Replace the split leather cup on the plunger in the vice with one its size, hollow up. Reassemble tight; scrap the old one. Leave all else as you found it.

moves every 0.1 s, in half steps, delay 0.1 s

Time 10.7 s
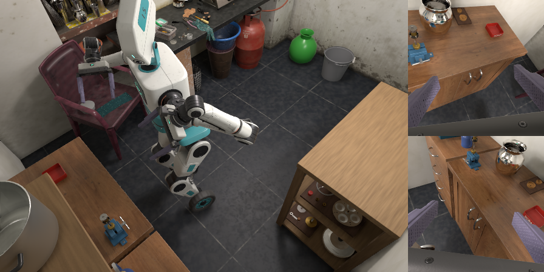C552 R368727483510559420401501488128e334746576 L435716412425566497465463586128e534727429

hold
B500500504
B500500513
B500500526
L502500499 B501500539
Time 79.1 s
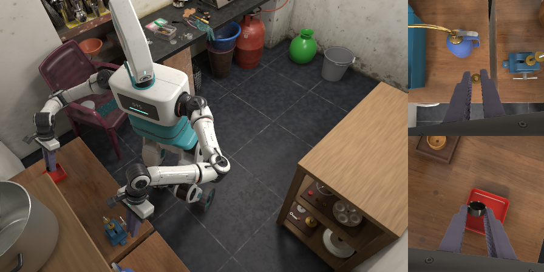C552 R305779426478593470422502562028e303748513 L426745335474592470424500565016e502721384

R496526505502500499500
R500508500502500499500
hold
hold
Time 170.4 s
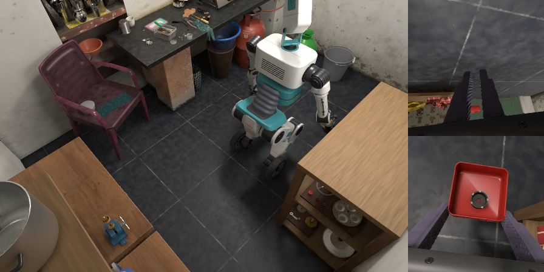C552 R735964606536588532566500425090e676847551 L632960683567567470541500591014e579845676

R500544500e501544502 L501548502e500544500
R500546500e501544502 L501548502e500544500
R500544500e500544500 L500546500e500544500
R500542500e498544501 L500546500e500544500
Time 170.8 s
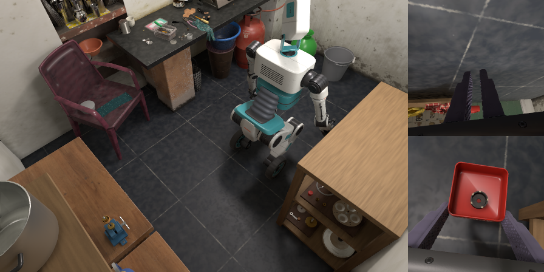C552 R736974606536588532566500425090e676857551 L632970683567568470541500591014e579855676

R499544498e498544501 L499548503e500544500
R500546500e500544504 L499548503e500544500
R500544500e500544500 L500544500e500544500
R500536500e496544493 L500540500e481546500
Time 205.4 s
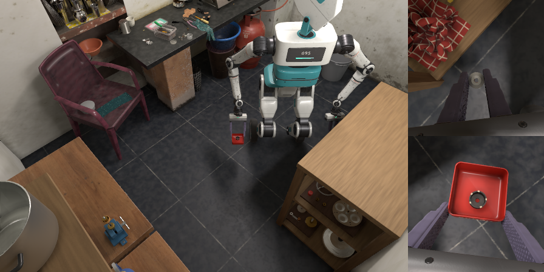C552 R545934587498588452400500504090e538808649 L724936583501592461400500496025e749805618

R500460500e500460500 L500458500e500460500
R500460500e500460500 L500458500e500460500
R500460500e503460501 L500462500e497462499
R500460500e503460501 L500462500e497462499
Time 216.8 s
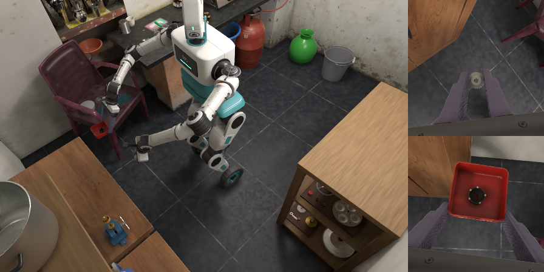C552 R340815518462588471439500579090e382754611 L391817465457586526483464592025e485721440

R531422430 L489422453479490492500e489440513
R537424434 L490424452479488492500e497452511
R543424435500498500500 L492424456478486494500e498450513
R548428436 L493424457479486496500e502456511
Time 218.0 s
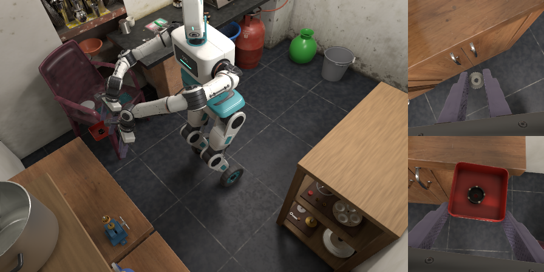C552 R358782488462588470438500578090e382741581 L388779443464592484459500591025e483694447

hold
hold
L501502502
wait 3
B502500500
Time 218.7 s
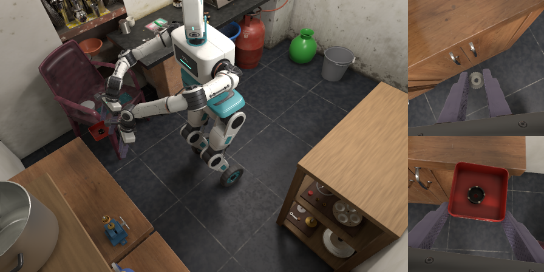C552 R358782488462587470438500578090e382742581 L388780444464592485459500591025e483695447

B511500502
B523500504
B536500505
B546500507
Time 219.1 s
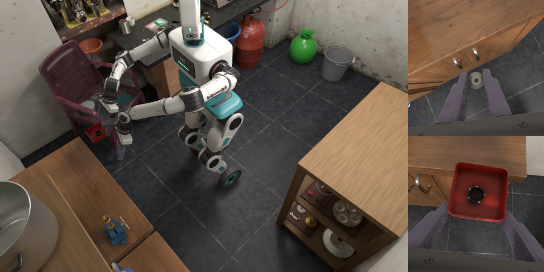C552 R354781484462587470437500578090e378742578 L384779439464592484459500591025e480694444

B554501508
R499500498 B560501509
B563500509
B564500510
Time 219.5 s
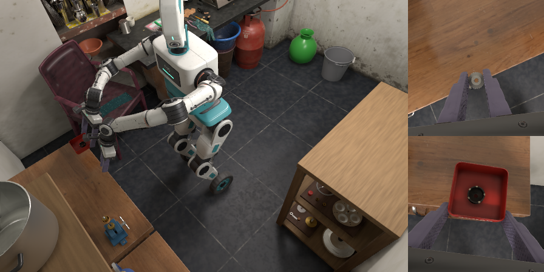C552 R336782465463587469435500576090e360742561 L367779422465592483456500590025e465695430

B562501510
B558501509
B551500508
B543500506
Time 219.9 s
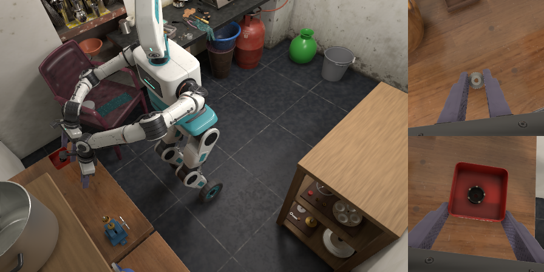C552 R317782445464588468433500574090e338741541 L350780402465592483454499589025e447695413

L501496502498500501500 B532500505
L503498501 B521500503
hold
hold
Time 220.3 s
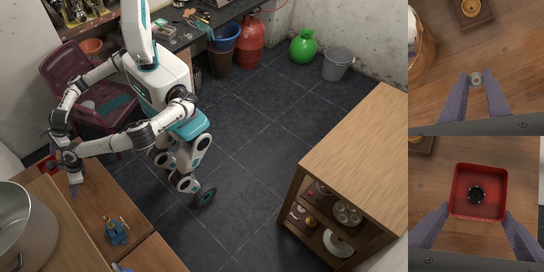C552 R308782435464588468432500574090e326741530 L341780393466592482453500588025e437694404

hold
L500498500
hold
hold
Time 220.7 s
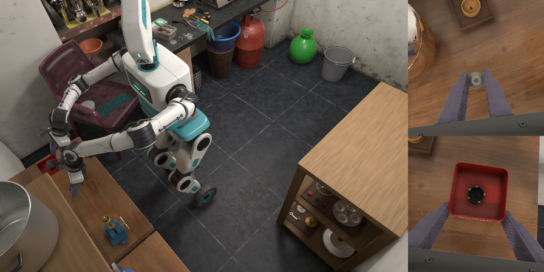C552 R309782436464587467432500574090e326741530 L342780393465592481453500588025e437694404

hold
hold
hold
R499520494 L493522500500504500500
R496538489500502500500 L486546497500508500500
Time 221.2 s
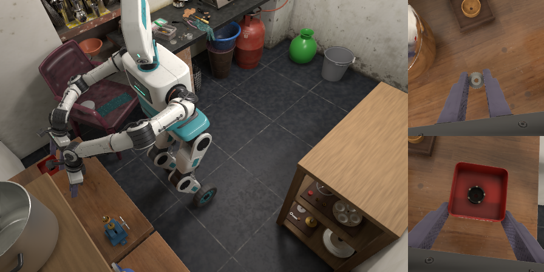C552 R309782435464587467432500574090e326742530 L342780393465592482453500588025e437694404

R495548487 L484560496500510500500
R497546488 L484556496500510500500
R499538491 L487546498
R500530496 L495534499
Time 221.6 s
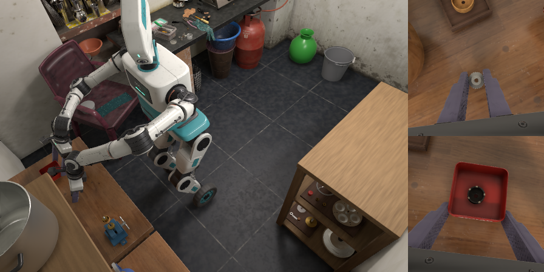C552 R308792433464588468433500574090e328745528 L338792392465592484459500591025e433702403

R499524498 L500526500
R500518500 L500520500
R500510500 L500510500500502500500
hold
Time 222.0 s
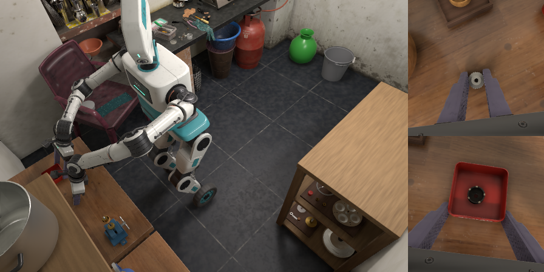C552 R308797432464587468433500574090e329748528 L338797392464592484459500591025e431706403

hold
hold
R500502500500502500522 L500502500500500500521
hold
R500502500500500500500
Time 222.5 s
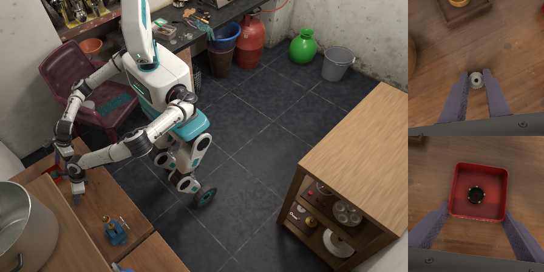C552 R308797432464587468434500575090e329748528 L338797392464592484460500592025e431706403

hold
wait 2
R500498500 L500498500
hold
R502488503 L500494500499500505500
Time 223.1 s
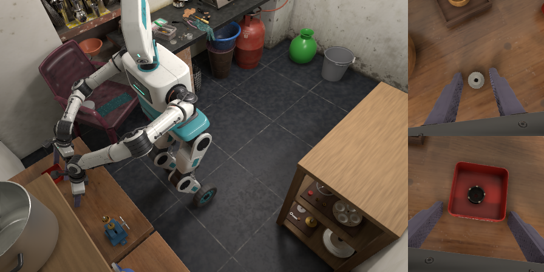C552 R308797432464587468433500575112e329748528 L338798392464592485460500592046e431706403

R510470508 L499488498495502515500e528498484
R515454514 L501486497493506523500e545506473
R516446523 L500488500490508529500e556514469
R513446534502496499497 L498492501490508534500e558528468
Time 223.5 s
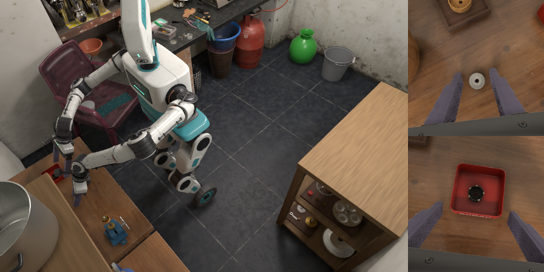C552 R310791434464587468433500575112e327746529 L338795392455588482462499592046e437706400

R512450551502494499500 L497496502489508537500e562546468
R508456565501492497500 L500498500489508537500
R504458574502490496497 L500496500488508535500
R502466571503490498500 L497496499489508532500
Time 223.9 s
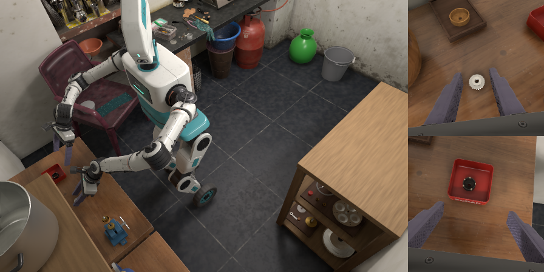C552 R312780445465588466430500572109e323743538 L338794392433571479468497595046e450715393

R502472559503492498497 L497498499491506528500
R502476550503494498500 L498498504492506526500e547582497
R501480544502496499497 L496496505492506521500e553610508
R501486530502496499500 L498498501492506518500e554624521
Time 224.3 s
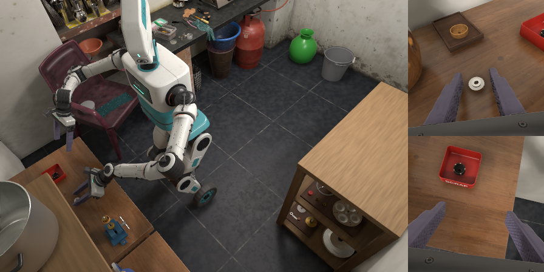C552 R313773458469589466426500567103e320740550 L337794393418554479473497596046e460730391

R501492518502498499497 L502500496493504516500e549624536
R501494513502498499500 L503502493495502515500e541616545
R500494516502498499497 L501502495495502515500e531600549
R499494514 L499500498496502516500e525586550
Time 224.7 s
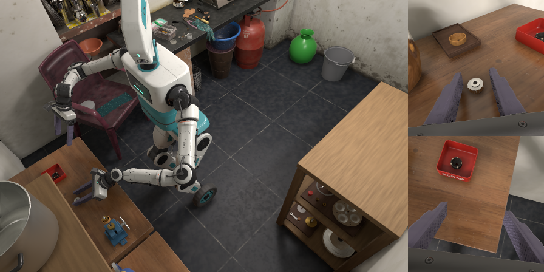C552 R313771463470589466424500565097e319739555 L337794393412543480477499597046e471756398

R500496507500500500497 L500500500494502517500e520576553
L502504496495502515500e517562548
R500502500500500500497
hold
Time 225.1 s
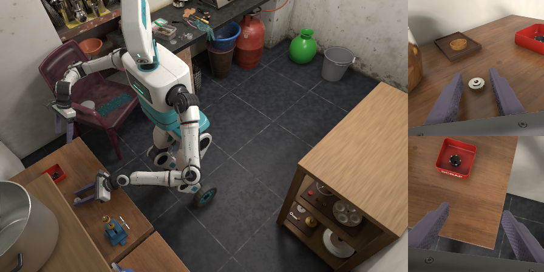C552 R313770465470589466424500565091e319739556 L338794392408532480479500598046e475771408

R500500500500500500497 L500498500499500503500
hold
R499500498500500500497 L500500500
R499500498
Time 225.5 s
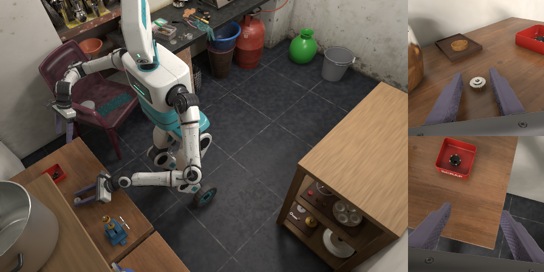C552 R313770465470589466424500565085e319739556 L338795392407531480479500598046e476773409

hold
L498498501
hold
hold
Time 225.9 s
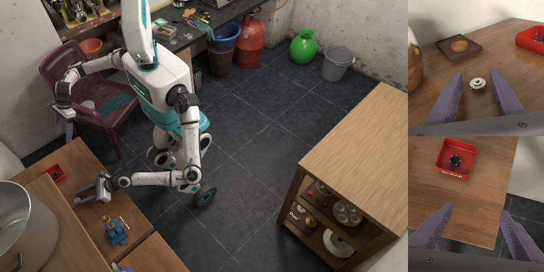C552 R313770465470589466424500565082e319739556 L338794392407530480479500598046e476773409

hold
L498506501500500500492
L497510502502500499460
L498508501502500499460e496510509
L500502500500500500460e498508508
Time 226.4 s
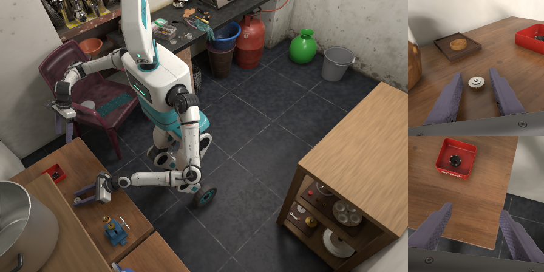C552 R313770465470589466424500565082e319739556 L337795393407531480479499598044e475773409

L500502500500500500467e499504503
Le499500498
hold
hold
hold
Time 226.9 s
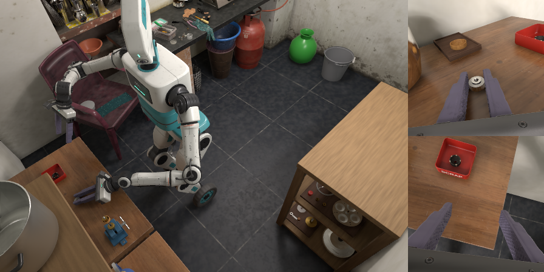C552 R313770465470589466424500565082e319739556 L337796393407531480479499598026e475774410

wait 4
L502502499
hold
hold
L502480499499500498500
L500460500493502497500e500494496
L497454502473510493500e496490493
L497468507450518486500e494474478
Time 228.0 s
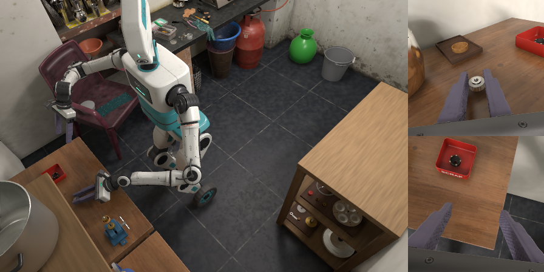C552 R313770465470589466424500565082e319739556 L338791392407532480479502598026e475773410

L499474505438524481500e495456464
L500476504431528478500
L500478504430528476500
L500480504431528478500
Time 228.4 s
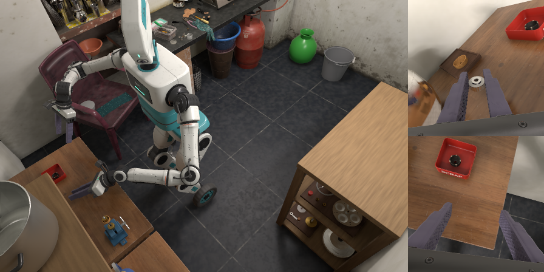C552 R313770465470589466424500565082e319739556 L337785393408535481499546589026e474765403

L500486504431530478500
L502492503431532478500
L500494504431534478500
L502494503431534478500e489446478
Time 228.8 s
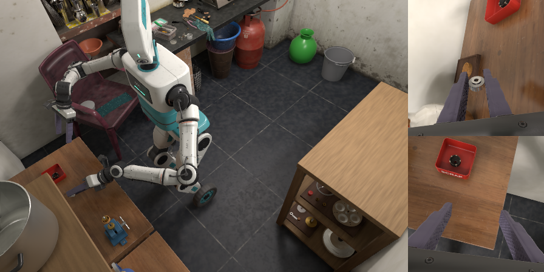C552 R313770465470589466424500565082e319739556 L337782394410540481525582551026e472754397

L502498503433534477500
L503502501433534477500
L503506498434536479500
L503508498434536479500e488452488
